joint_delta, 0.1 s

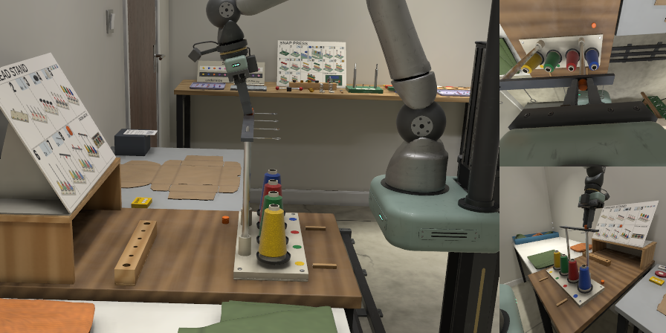R joints 12 16 25 98 -4 82 12, 460 70 1102, -26 -1 -97, 3 -100 0, 17. Torso joints 517. Camera 442 1478 1353, 1 -96 -27, -100 -1 2

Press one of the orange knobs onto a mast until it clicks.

R499499500500500501501493
